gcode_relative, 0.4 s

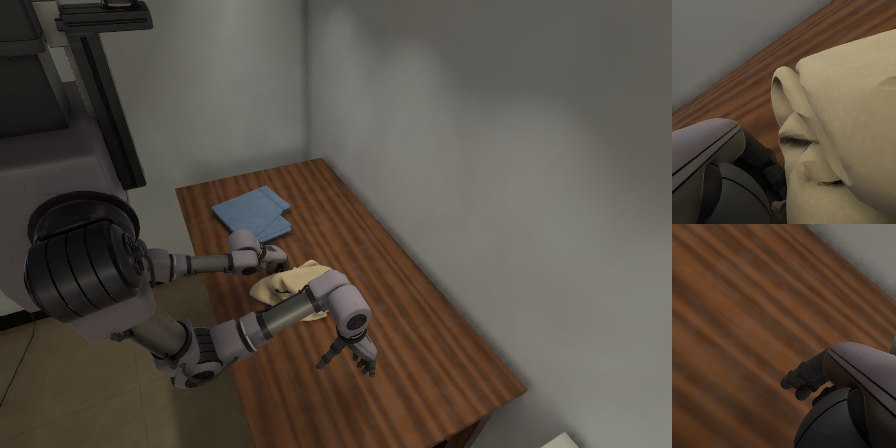R 418 -215 163, -47 1 -88, 88 -1 -47, 96, tips 15 -12 123, 26 106 124, 5 106 125, -16 106 122, -40 102 103. L 419 245 13, 0 0 -100, -97 -25 0, 3, tips 17 -44 120, 22 -59 124, 5 -64 124, -12 -63 122, -31 -63 109. Base. Camera 149 -645 1015, 37 67 -64, 89 -45 4

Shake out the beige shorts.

T2 G91 G1 X-0.4 Y0.1 Z-1.7 A0.0 B0.0 C0.0 S14.2
T2 M100 (thumb) -1.0 10.7 3.6
T2 M100 (index) 0.0 -4.1 1.6
T2 M100 (middle) 0.0 -0.5 1.5
T2 M100 (ring) 0.7 2.0 0.0
T2 M100 (little) 0.3 1.1 0.0
